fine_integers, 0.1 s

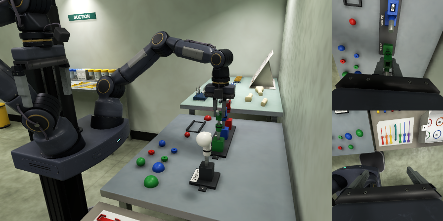R 271 -330 1159, 0 0 -100, 0 -100 0, 110. L 608 169 975, -1 0 -100, 100 0 -1, 21. Base. Camera 769 -735 1294, -38 87 -31, 92 39 -4
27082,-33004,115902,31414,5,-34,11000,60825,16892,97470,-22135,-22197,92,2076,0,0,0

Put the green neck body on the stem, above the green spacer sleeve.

27095,-33024,115892,31411,4,-18,11000,60881,16942,95895,-22128,-22211,86,0,1,-3,0
